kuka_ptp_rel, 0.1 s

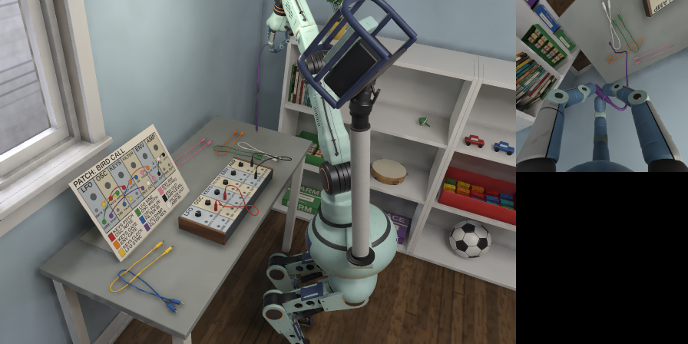R joints 70 25 33 14 106 -73, 261 -478 1218, 11 -17 -98, 98 18 8, 12, tips 0 -19 148, 11 2 146, -11 3 146. Torso joints 122. Base. Camera 166 1193 1787, 6 -81 -58, -99 -12 7

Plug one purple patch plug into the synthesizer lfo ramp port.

GRIP(0.0)
